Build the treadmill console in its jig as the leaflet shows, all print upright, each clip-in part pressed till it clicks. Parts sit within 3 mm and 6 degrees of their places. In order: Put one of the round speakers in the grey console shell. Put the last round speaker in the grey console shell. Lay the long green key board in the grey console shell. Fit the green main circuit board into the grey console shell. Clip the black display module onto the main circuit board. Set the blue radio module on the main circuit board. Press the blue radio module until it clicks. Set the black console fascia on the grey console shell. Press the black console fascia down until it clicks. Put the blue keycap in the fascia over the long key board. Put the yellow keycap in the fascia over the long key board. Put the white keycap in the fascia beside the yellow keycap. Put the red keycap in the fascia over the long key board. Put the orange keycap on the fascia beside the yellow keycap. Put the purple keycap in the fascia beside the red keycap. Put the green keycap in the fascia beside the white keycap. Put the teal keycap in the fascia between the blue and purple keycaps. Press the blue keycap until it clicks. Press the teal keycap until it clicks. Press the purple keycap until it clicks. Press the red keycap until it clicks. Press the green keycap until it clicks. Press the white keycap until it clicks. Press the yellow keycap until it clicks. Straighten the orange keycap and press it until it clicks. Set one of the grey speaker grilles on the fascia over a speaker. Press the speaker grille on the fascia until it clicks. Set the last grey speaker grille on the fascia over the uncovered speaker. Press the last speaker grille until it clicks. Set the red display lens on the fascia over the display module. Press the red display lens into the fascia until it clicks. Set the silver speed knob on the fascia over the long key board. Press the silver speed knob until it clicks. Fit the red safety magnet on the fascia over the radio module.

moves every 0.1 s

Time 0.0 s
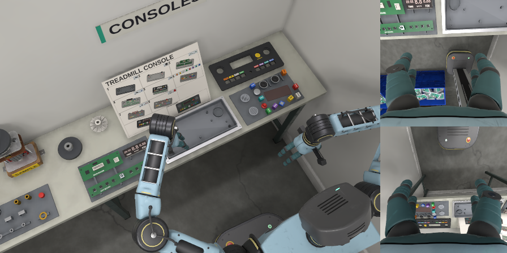C567 R599793349500600500409500458112t519434631i519566631m481566631r481434631e673750361 L482789349500600500591500542112t519566631i519434631m481434631r481566631e475746274

R501500499 L501499499
R501497499 L501496499
R501490499e499491500 L501490499e501491501
R500480499e499482500 L500481499e501483501
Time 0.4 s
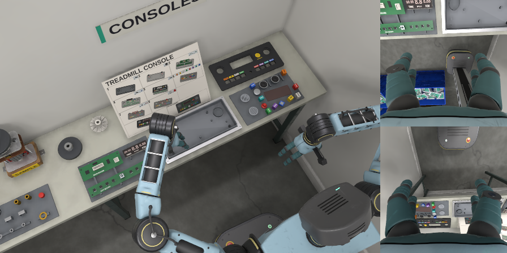C567 R599791349500600500409500458112t519434631i519566631m481566631r481434631e673749361 L482787349500600500591500542112t519566631i519434631m481434631r481566631e475746274

R500473499e499476500 L500473499e501476502
R501473499e499476501 L501472499e501475502
R501476499e500476501 L501475499e500476502
R501483499e500479501 L501483499e499479501
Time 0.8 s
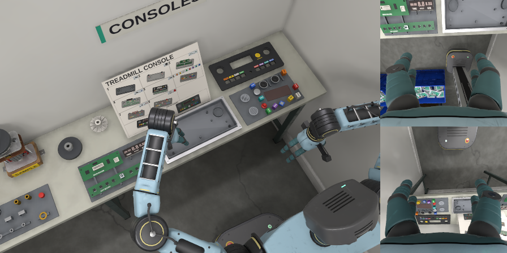C567 R599782349500600500409500458112t519434631i519566631m481566631r481434631e673740361 L482778349500600500591500542112t519566631i519434631m481434631r481566631e475737274

hold
hold
hold
hold
hold
